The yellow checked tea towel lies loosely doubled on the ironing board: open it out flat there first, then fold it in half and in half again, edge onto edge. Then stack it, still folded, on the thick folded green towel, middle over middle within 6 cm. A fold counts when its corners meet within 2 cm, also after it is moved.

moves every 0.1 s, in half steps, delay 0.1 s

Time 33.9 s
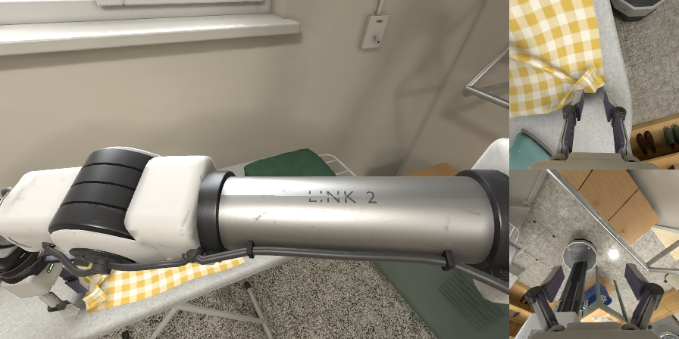C540 R725533347500600500593500464096e699455277 L418639310522598502507500400034e473549290

L505432497492540491500
L522434527489550488500
L538448560489554485500
L551464582490556484500
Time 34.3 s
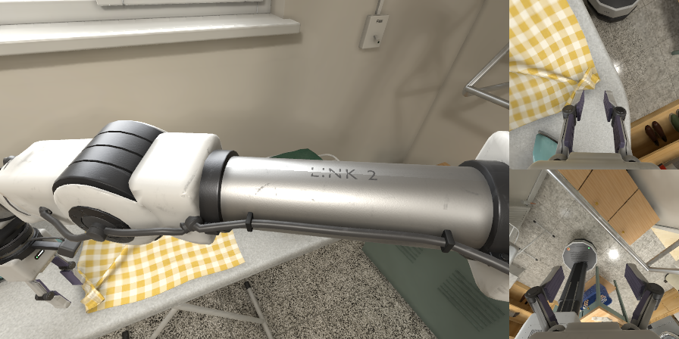C540 R725533347500600500593500464096e699455277 L419629311526596491484496401034e474545297

L556470591493554483500
L556466594498552485500
L556462591502552486500e524490558
L554456587503552487500e519482545
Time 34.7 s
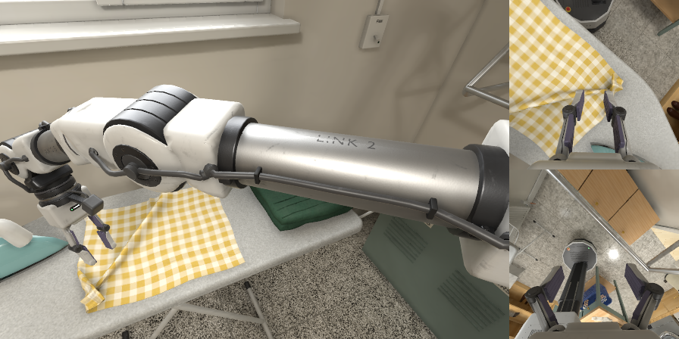C540 R725533348500600500593500464096e699455277 L428622330530592475447494415034e479543312

L556450585503552487500e522474545
L555448583501550490500
L555452583499550492500
L557454584499550492500
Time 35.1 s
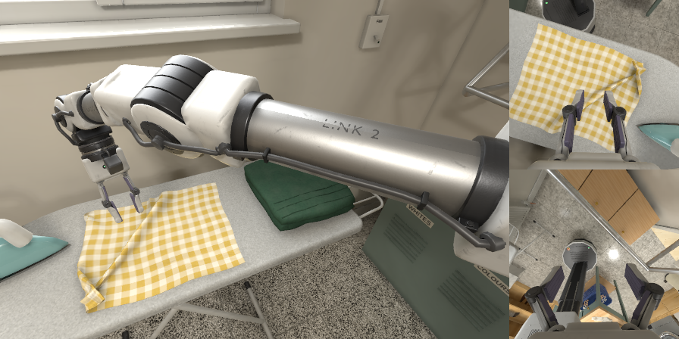C540 R725533347500600500593500464096e699454277 L438614349527590466420501440034e483538322

L550462570500544494500
L532476536500526497500
hold
L502496491
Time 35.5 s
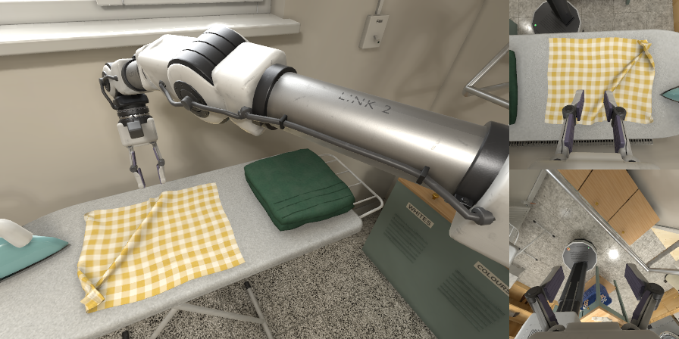C540 R725533348500600500593500464096e699454277 L447607364519589458406504466034e490534333

hold
hold
L522510496500520500540
L540526497499542502540
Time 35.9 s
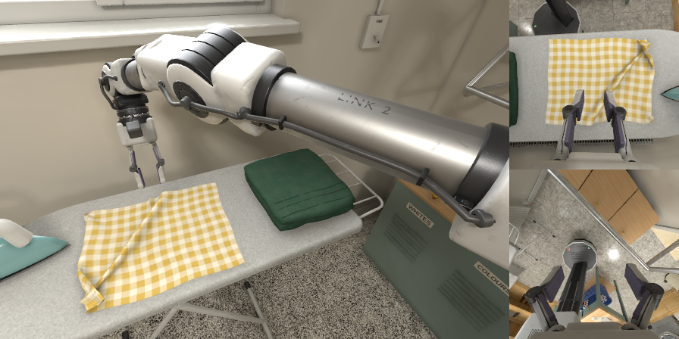C540 R725533347500600500593500464096e699454276 L447607363519589459406504466034e491534333

L551534499500554503540
L552536498500558503531
L554538499499562502500
L552538501499562502500
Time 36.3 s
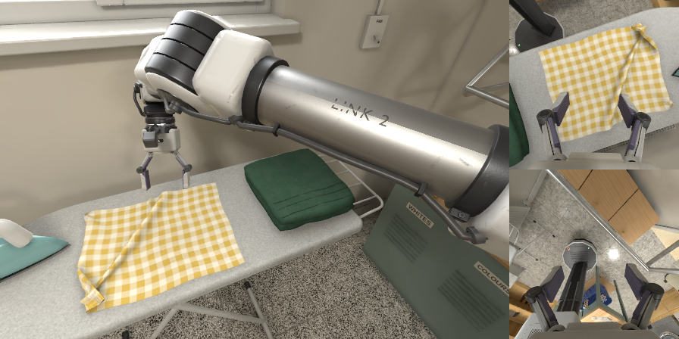C540 R725533347500600500593500464096e699454276 L456614364503589454400503500087e486529326

L552538501499562502500
L552538501500562500500
L552538498500560500500
L551538499501560498500
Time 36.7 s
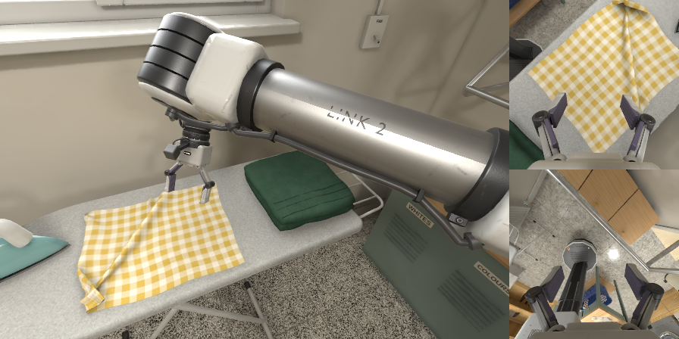C540 R725533347500600500593500464096e699454277 L466622365481588456410502544087e485529324

L551538499501560498500
L551538502503560500500
L551538502504560498500
L548538502504558498500
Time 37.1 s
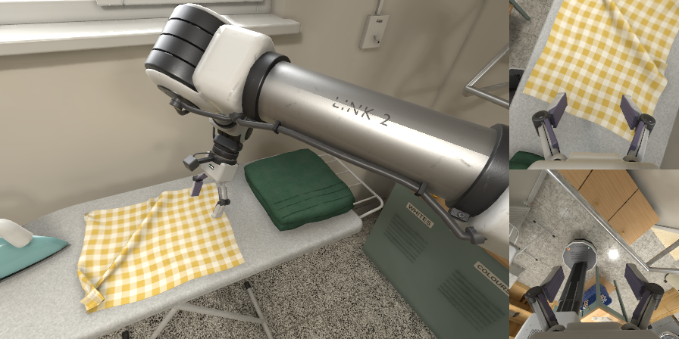C540 R725533347500600500593500464096e699454276 L477631366464588469437501578087e487527328

L537536500504544498500
L521532500503524500500
L510532498
L504532498501502498500
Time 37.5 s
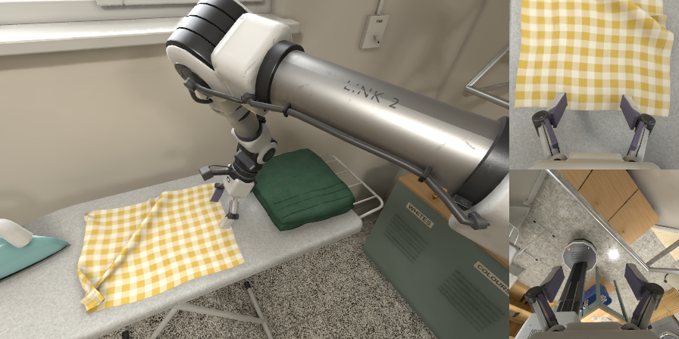C540 R725533347500600500593500464096e699454276 L484639367456588483464500593087e492526334

L501520498
L500506497
L501504496
hold
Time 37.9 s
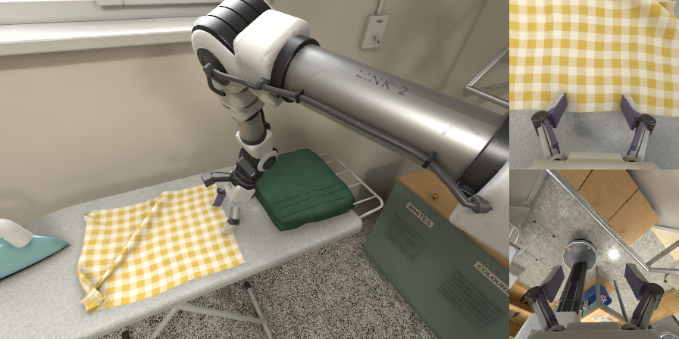C540 R725533347500600500593500464096e699454277 L484643367456588484465500594087e497526340

hold
L513506509502498491508
L527508521505496486500
L534506527507496482500
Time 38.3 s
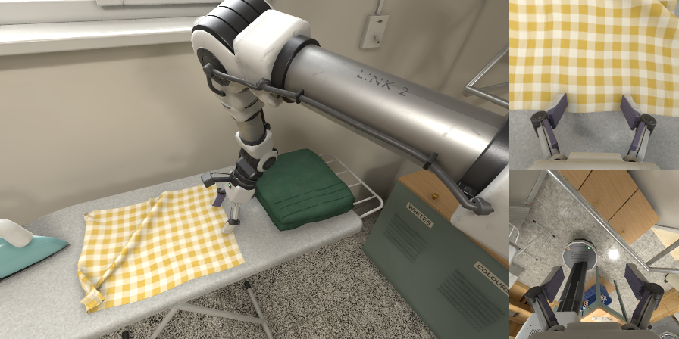C540 R725533347500600500593500464096e699454277 L485644367458590485465500594090e497526340

L540502527509496484500
L540502524509496484500
L539502526507496482500
L539502526507496482500
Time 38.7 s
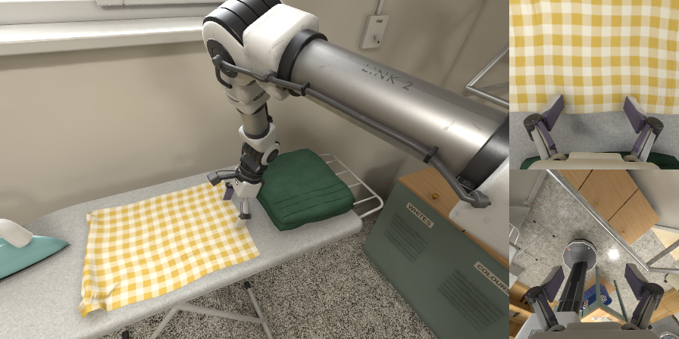C540 R725533347500600500593500464096e699454277 L493645373469594488462500593096e500524343

L539502526507496485500
L540502527507496485500
L537502524507496485500
L525500514
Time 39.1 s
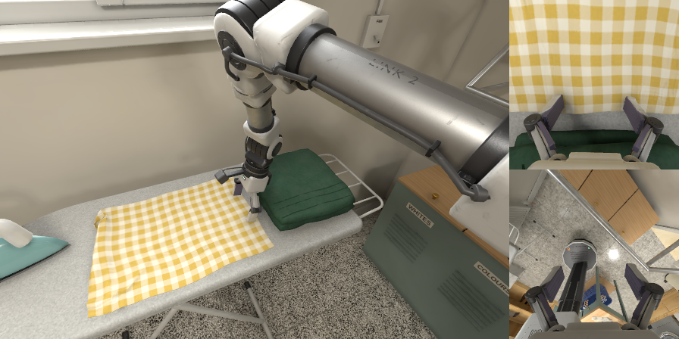C540 R725533347500600500593500464096e699454277 L500645379479597491460500592096e504523346

L510494504502498494500
L495464496
L485432490500496500500
L466424481495476503500
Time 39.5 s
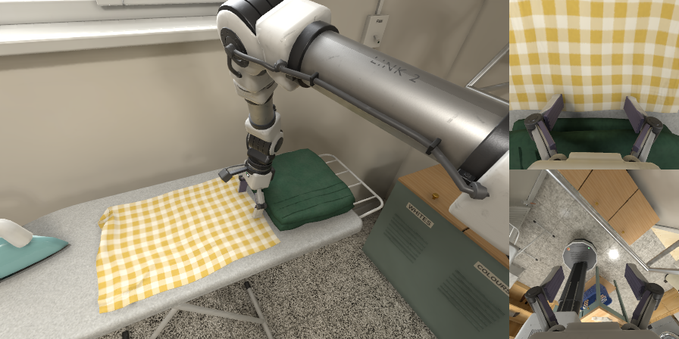C540 R725533348500600500593500464096e699454276 L503643381484598493459500591096e503522345

L447434472489456506500
L433446468485442508500
L430452468482440508500
L427454468481438510500
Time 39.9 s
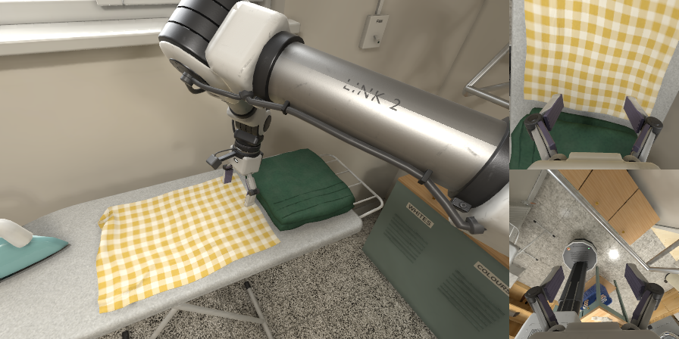C540 R725533347500600500593500464096e699454276 L493630377484597483437503578096e489523330

L425452467481438510500
L425452464482438511500
L427452463482438511500
L427452463482438511500
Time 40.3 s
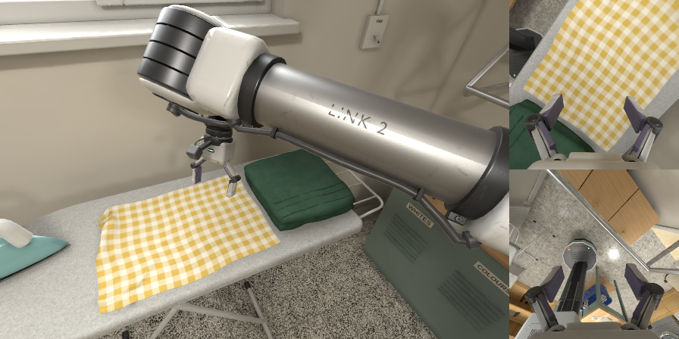C540 R725533347500600500593500464096e699454277 L478622372490593466410506544096e485528324

L428450464484438510500
L428450464484438510500
L435454465484442510500
L459468477489462506500
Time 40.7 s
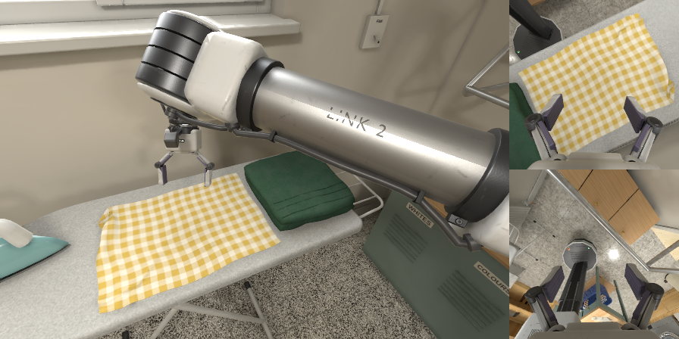C540 R725533347500600500593500464096e699454277 L463613366503589454400503501096e485528324

hold
L501492493
hold
hold
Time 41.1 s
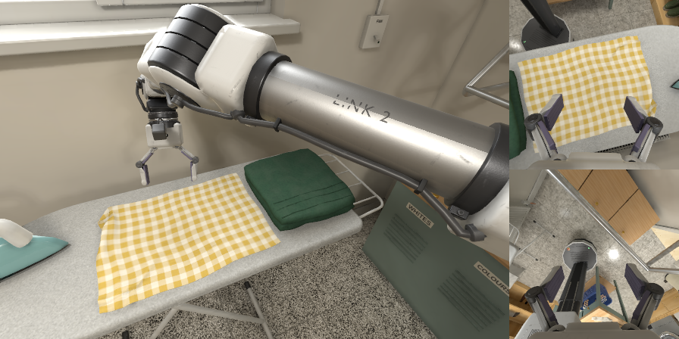C540 R725533347500600500593500464096e699454276 L457609364509586451401500484096e487528328

L459520499524500497460
L420542507543498493460
L415544503546498493460
L435530504537498497460
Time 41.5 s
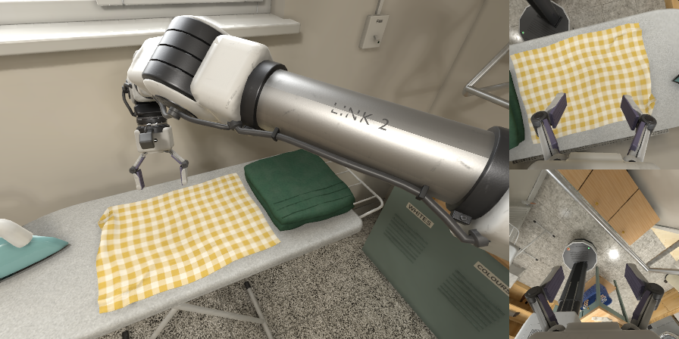C540 R725533347500600500593500464096e699454277 L450614364512592463402506483078e485531325

R503500497 L452522503531498498465
L455518503528498501500
L452522503533498502500
L445528502541496504500
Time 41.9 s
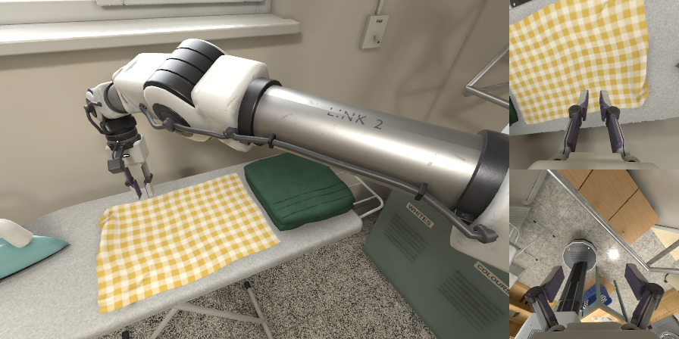C540 R725533347500600500593500464096e699454277 L438620366514598485402512484019e486537326

L436532500550494506500e487534475
L439528497550494509500e484524467
L446522498546494511500e485512468
L457520500543494511500e490512478
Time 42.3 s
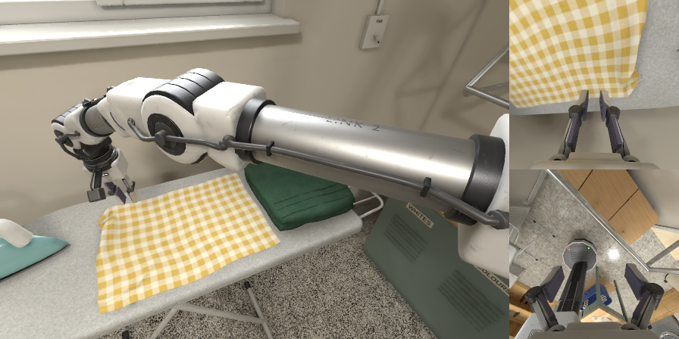C540 R725533347500600500593500464096e699454276 L426626367511598515402513485019e483543322

L460516497541494514500e492510482
L467512495537494516500e485496471
L474512493535494517500e482490463
L481512494534494516500e490496478
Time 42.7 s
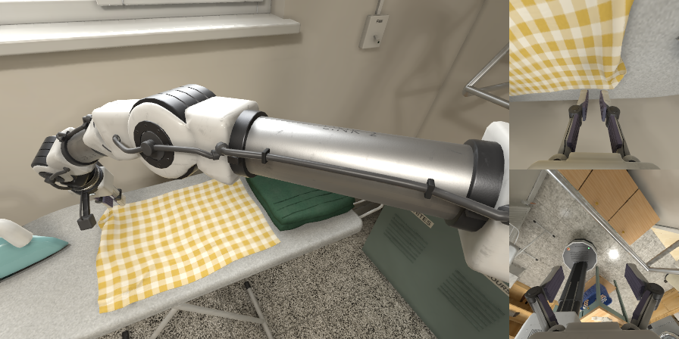C540 R725533347500600500593500464096e699455277 L417630367501591542402509484019e481544316

L485508493524494513500e500504497
L492502493512496508500e503504505
hold
hold
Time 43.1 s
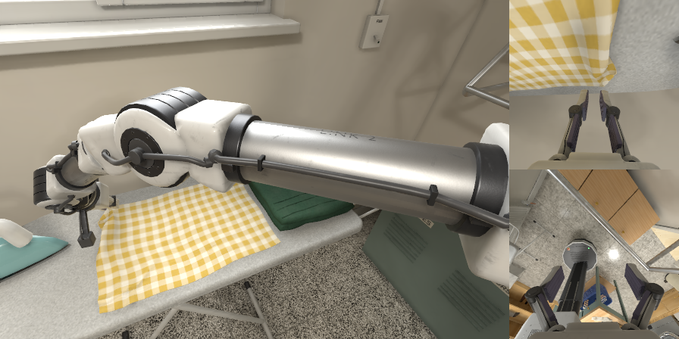C540 R725533347500600500593500464096e699455277 L413633366492582556402503482019e480544314

hold
hold
hold
hold
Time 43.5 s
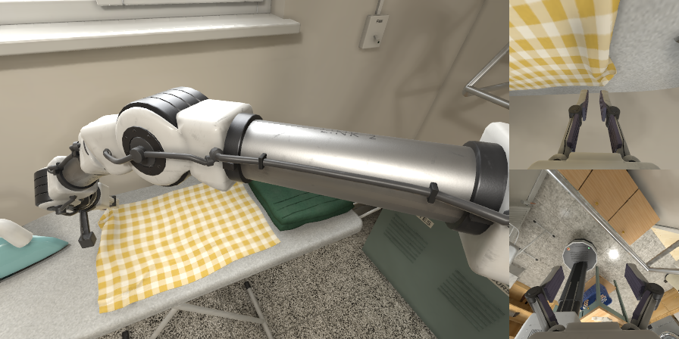C540 R725533347500600500593500464096e699454277 L413633366492582557402503482019e480544314

L505494497
hold
hold
hold
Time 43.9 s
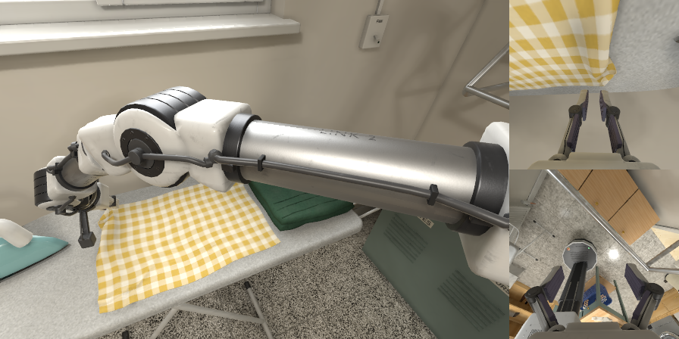C540 R725533347500600500593500464096e699454277 L413633366492582557402503482019e479544313

L507512498490494502500
L509528502482486503500
L507536504483482501500
L506534500489484501500
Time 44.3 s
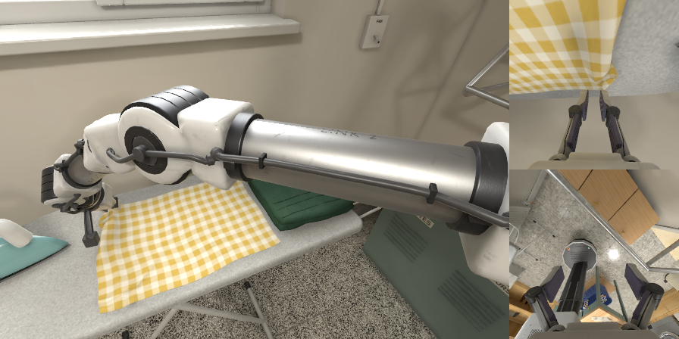C540 R725533347500600500593500464096e699454277 L414636367489585551403501477019e481544316

L505522497494490500500
hold
L502498494
hold
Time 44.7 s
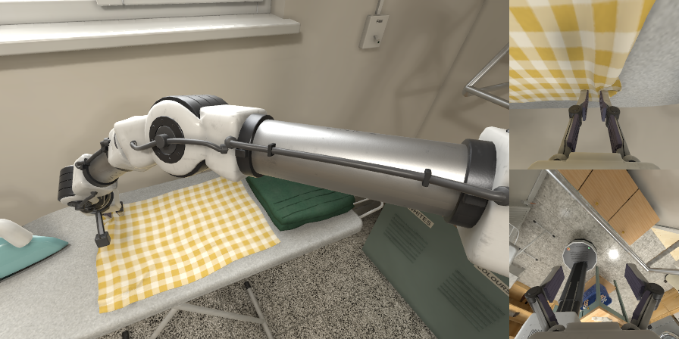C540 R725533347500600500593500464096e699454277 L414641367485588546405500470019e484548321

hold
hold
L490498496506496502540
L474502496512492505540
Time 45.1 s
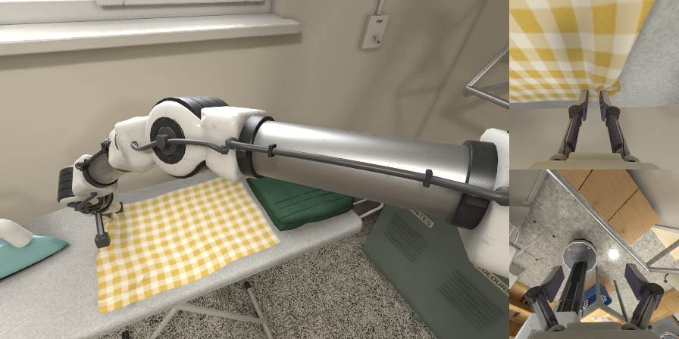C540 R725533347500600500593500464096e699454277 L414641367485588546405500470019e484549321

L467504495513492506540
L471504496510494504537
L489480498494496498500
L505452497477500493500
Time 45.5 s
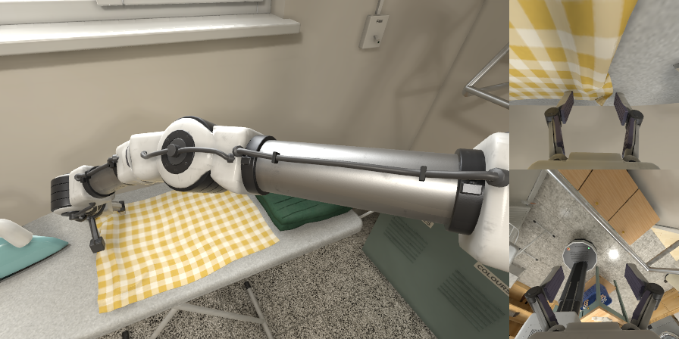C540 R725533347500600500593500464096e699454277 L408642367481584551406500465071e486559321

L514434496468502491500
L522446493468502491500
L532462494473502492500
L538472496477502490500
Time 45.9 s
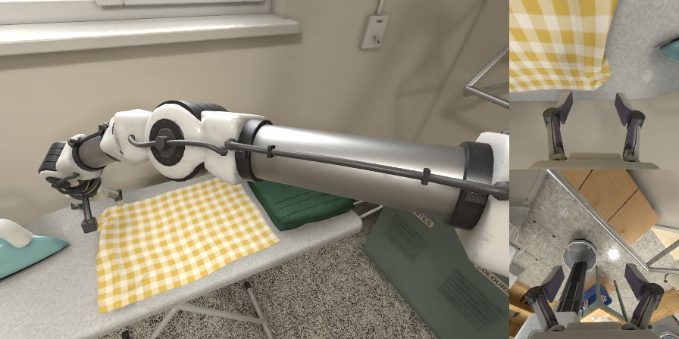C540 R725533347500600500593500464096e699454277 L410633367486593535406499466071e484549321

L538472496478504492500e486466483
L536472495477504493500e489474485
L544470496475504492500e492482488
L549468495471502491500e497486495
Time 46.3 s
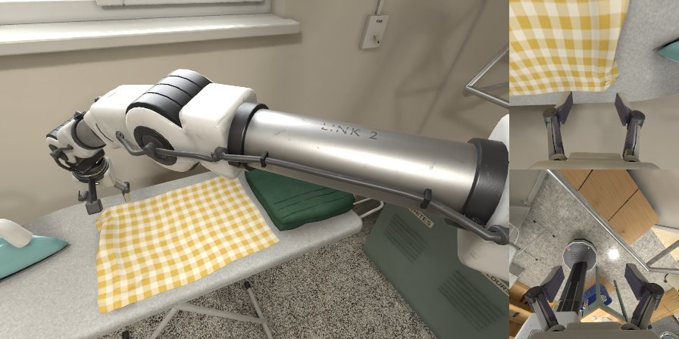C540 R725533347500600500593500464096e699454277 L416628367492598520405499468071e481541318

R503500497 L555466495471502491500e502486504
L556464496468504491500e509478521
L569458494462504488500
L589446492452506485500
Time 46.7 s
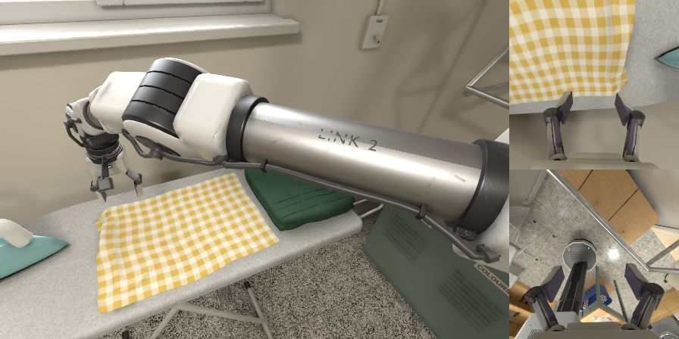C540 R725533347500600500593500464096e699454277 L425622367498600500405498470071e482538319

L609436491442506481500
L617430490438506480500
L602442493446506482500
L559466493469504489500
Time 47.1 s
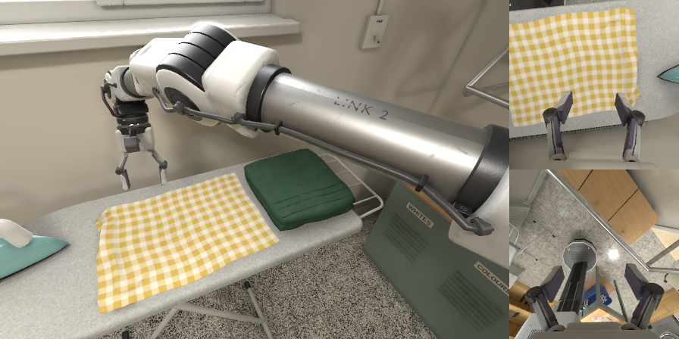C540 R725533347500600500593500464096e699455277 L444611367508593464403498474071e490532332

L523488491
hold
hold
hold
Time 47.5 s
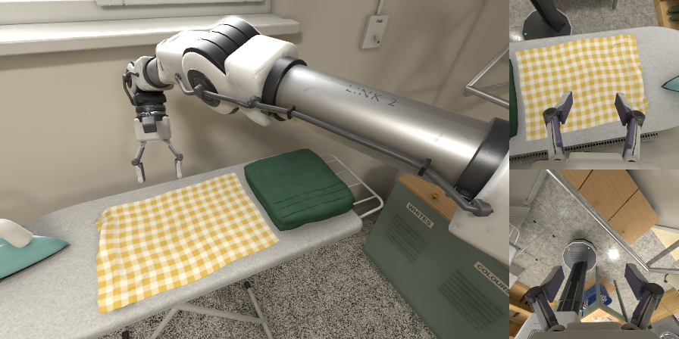C540 R725533347500600500593500464096e699454276 L451608367511587452403499476071e494532337

hold
L467520498524496505460
L426546502549494514460
L405564502565492517460
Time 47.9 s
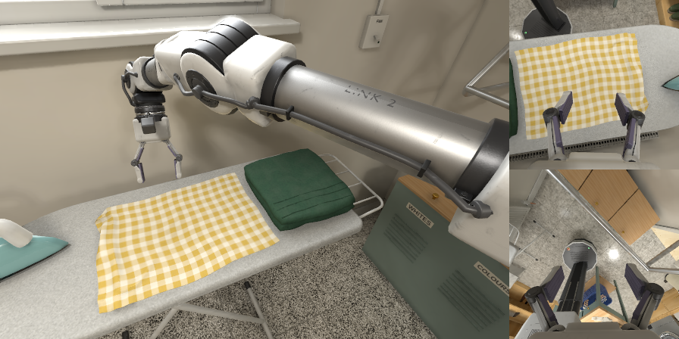C540 R726533348500600500593500464096e699454276 L449609367511589456403499475071e493532335

L405564505565492517461
L425552507553494515500
L444536507542496513500
L458528509535496512500e488522477
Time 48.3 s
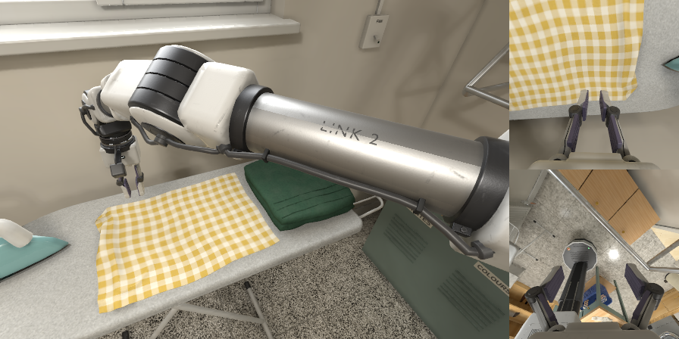C540 R724533347500600500593500464096e699454276 L430621368502600496405501470019e482537320

L459528504533496510500e498512496
L445532500542494516500
L430538498553492522500
L441542494551490521500
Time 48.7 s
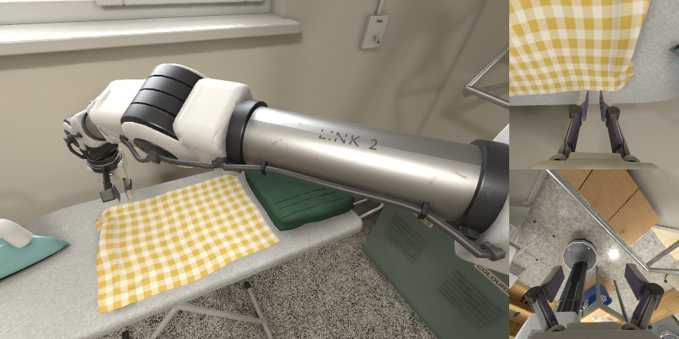C540 R726533348500600500593500464096e699454277 L421628370495598520405501468019e480541315

L460542494542490518500
L481540497526492512500
L497538497512494508500
L504526498
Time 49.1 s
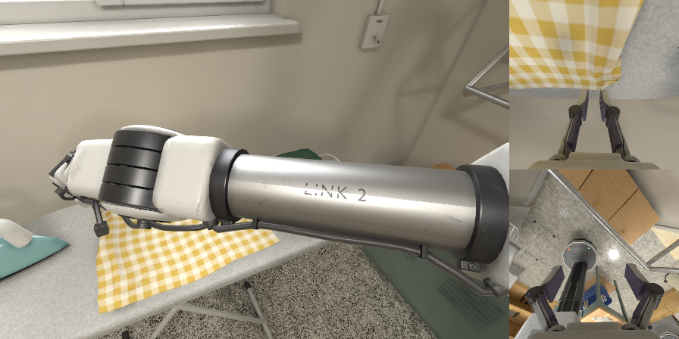C540 R725533347500600500593500464096e699454277 L411637370482587546408500462019e477552303

hold
hold
L502498494
L504498495
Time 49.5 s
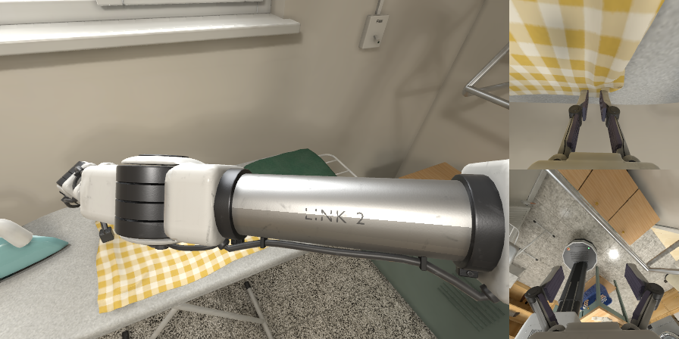C540 R725533347500600500593500464096e699454277 L411641370480586547408500461019e478557302

L500500494503498500540
L488500489506494502540
L476502487509492505540
L471504488509490505527
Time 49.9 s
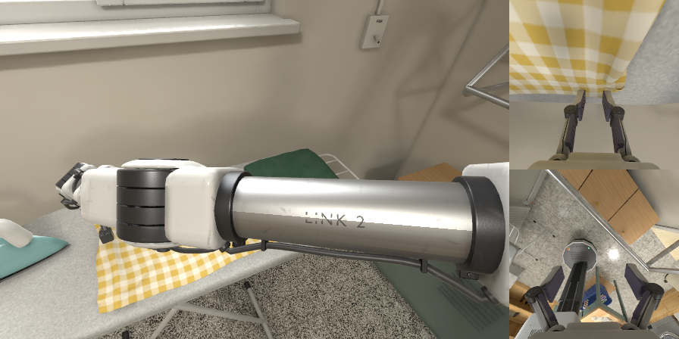C540 R725533347500600500593500464096e699454277 L410641370478585548409500459041e478558301

L480490493500494503500
L498454496477502499500
L524424503454510497500
L565428511440514498500
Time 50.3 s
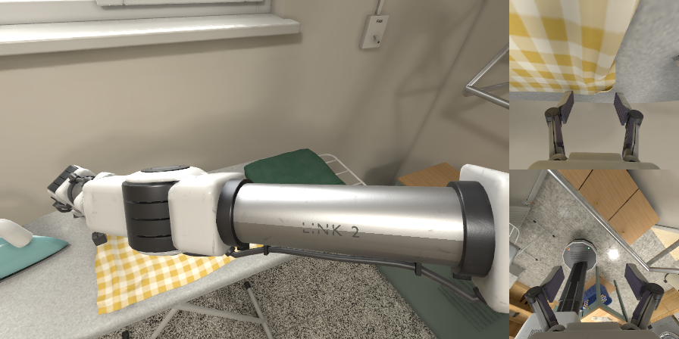C540 R725533347500600500593500464096e699454277 L406639369476586545410498457068e479560303

L589446517438514501500e505416552
L593462515442512505500e517422560
L585470513451512508500e526428568
L587480507455514512500e525444556
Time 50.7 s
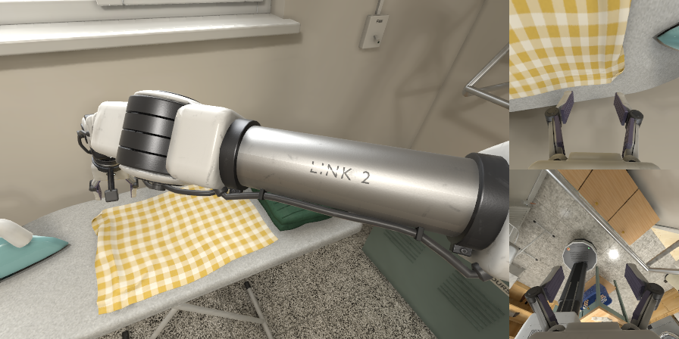C540 R725533347500600500593500464096e699455277 L419628373477597510407481469068e479542313

L590480504460516516500e515466529
L587474504466516521500
L592472501468520528500
L605466501470526540500
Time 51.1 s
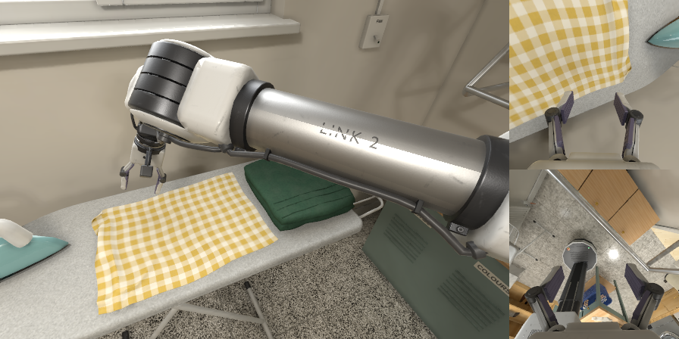C540 R725533347500600500593500464096e699454277 L435624376466593486408464486068e483534321

L613458501475532550500
L613450501485536553500
L609440500494540550500
L601426500500540545500
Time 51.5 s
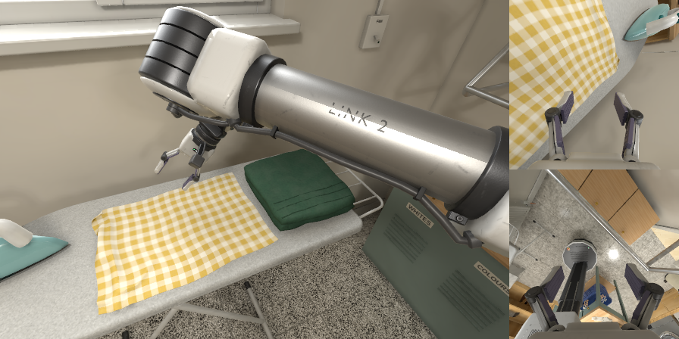C540 R725533347500600500593500464096e699454277 L457617378434573483425435513068e486527326

L578432499502532534500
L542460497501516517500
hold
hold
